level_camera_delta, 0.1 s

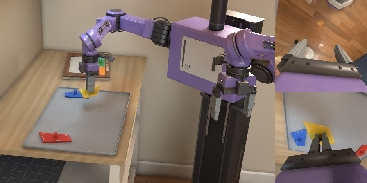R -159 795 1721, 0 100 -1, 37 -1 -93, 12. L 303 593 1156, 0 100 0, 96 0 29, 94. Camera 1685, 2 42 91, 100 -5 0

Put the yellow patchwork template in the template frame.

R483501584501505500495 L500500500500500500500
